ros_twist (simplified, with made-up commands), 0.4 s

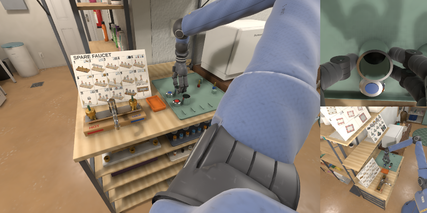R 453 -815 50, 0 1 -100, -82 57 0, 43, tips 0 -34 176, 15 32 178, -15 32 178. Base. Head -56 37. Camera 101 -82 521, 44 -66 -61, -83 -56 0

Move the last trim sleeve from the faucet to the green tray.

twist: {linear: {x: 0.000, y: 0.000, z: -0.006}, angular: {x: 0.00, y: 0.00, z: 0.00}}
gripper: {position: 0.028}
thumb: {thumb_x: 0.000, thumb_y: 0.000, thumb_z: 0.000}
index: {index_x: 0.000, index_y: 0.000, index_z: 0.000}
middle: {middle_x: 0.000, middle_y: 0.000, middle_z: 0.000}
cmd_vel: {linear: {x: 0.000, y: 0.000}, angular: {z: 0.000}}
head: {pan: 0.00, tilt: 0.00}
